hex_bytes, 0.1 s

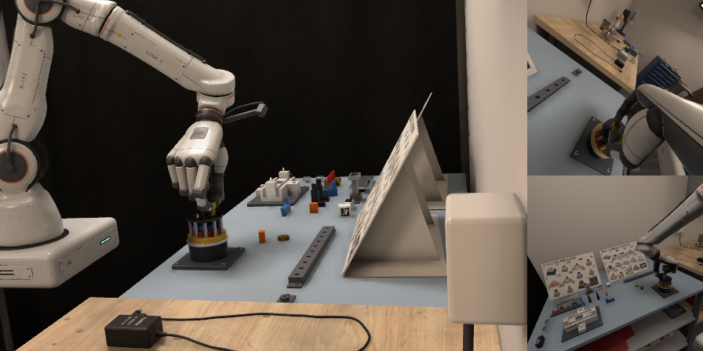R -142 312 1288, -2 100 -5, -30 -6 -95, 5, tips 24 48 154, 25 85 157, 9 63 91, -14 60 81, -31 59 74. Base. Camera 424, -2 19 98, 100 9 0

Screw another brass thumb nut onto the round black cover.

7E07DF803800800800F7C800800800800800800800800800800800800800800800800800800
